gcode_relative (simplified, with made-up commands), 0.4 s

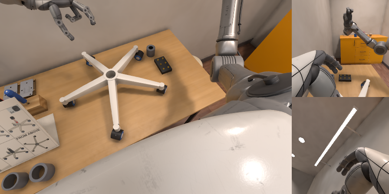R 585 -366 553, -1 100 0, 17 0 99, 46, tips 14 20 134, 26 82 135, 7 82 135, -11 44 71. L 655 -25 378, -51 -30 -81, -28 94 -17, 83, tips 10 -1 134, 25 -100 135, 7 -100 135, -11 -43 71. Base. Camera 115 -36 732, 42 -20 -88, -44 -90 0

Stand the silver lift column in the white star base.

T1 G91 G1 X0.0 Y2.1 Z0.6 A0.0 B0.0 C0.0 S45.5
T2 G91 G1 X0.1 Y1.2 Z0.0 A0.0 B0.0 C0.0 S83.3
M100 (base) 7.3 56.8 0.0
